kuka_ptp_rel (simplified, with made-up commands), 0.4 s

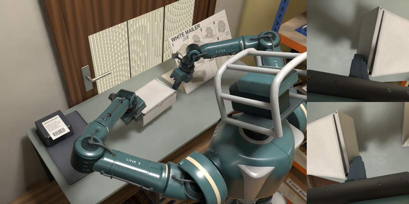R joints 112 39 -115 97 -66 57 -139, 510 -120 114, 13 35 -93, 16 -93 -33, 0. L joints 114 43 -115 108 103 -55 64, 480 120 110, 20 -32 -93, 5 -94 34, 0. Torso joints 394. Base. Camera -208 584 1059, 54 -44 -72, -63 -78 1

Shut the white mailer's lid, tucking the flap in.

R: PTP_REL {A1 0.07, A2 0.05, A3 0.28, A4 0.10, A5 1.12, A6 1.54, A7 -0.08}
R: GRIP(0.2)
L: PTP_REL {A1 -0.18, A2 0.34, A3 0.48, A4 0.22, A5 1.37, A6 -0.87, A7 -0.53}
L: GRIP(0.1)
